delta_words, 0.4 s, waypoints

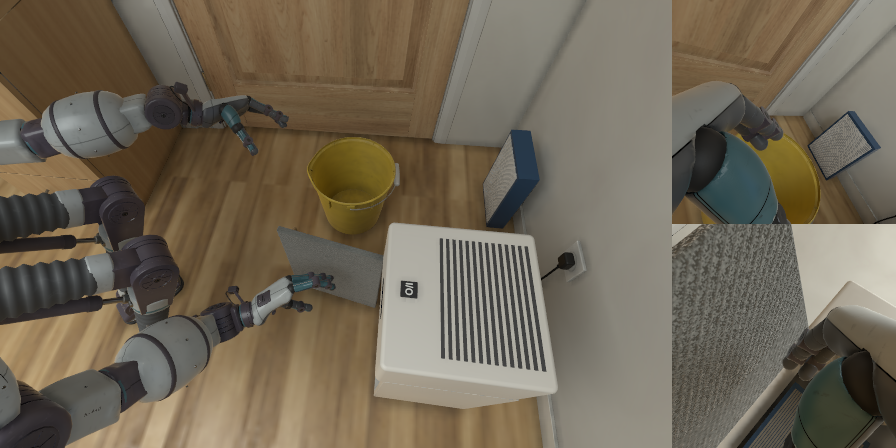R -93 911 304, 82 56 11, 51 -81 29, 105, tips 21 -5 153, 30 121 155, 5 121 155. L -210 679 667, 77 44 -46, -43 -17 -89, 119, tips 21 13 152, 30 -130 154, 6 -130 154. Camera 1172, -4 87 50, 100 4 0

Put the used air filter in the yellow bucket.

R right 96 down 18 near 82 tipaway 11 cw 20 tipright 6 open 14t501491499i500508499m500509500 L right 0
